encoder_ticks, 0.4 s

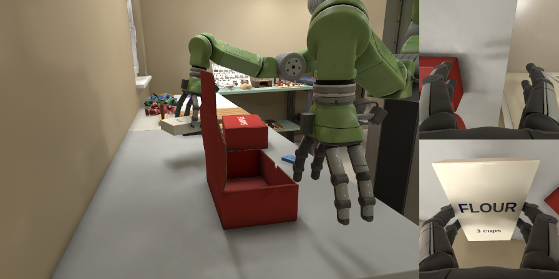R joints 2 -10 72 49 145 120 26, 578 -190 136, 24 9 -97, -39 92 -1, 104, tips 18 -62 148, 18 58 147, -18 58 147, -18 -61 147. L joints 30 -29 79 63 61 -150 -59, 398 380 122, -1 1 -100, 0 100 1, 126, tips 18 74 146, 18 -74 146, -18 -73 146, -18 74 146. Torso joints 727. Base. Camera 649 783 346, -13 -95 -28, -99 15 -4
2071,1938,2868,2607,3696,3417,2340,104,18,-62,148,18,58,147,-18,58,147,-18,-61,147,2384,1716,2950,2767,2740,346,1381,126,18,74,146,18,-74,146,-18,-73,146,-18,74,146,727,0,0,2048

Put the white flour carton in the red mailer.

1997,1697,2982,2758,3689,3482,2195,90,18,-54,149,18,41,149,-18,41,149,-18,-42,148,2384,1716,2951,2767,2741,345,1382,126,18,74,146,18,-74,146,-18,-74,146,-18,74,146,727,0,0,2048
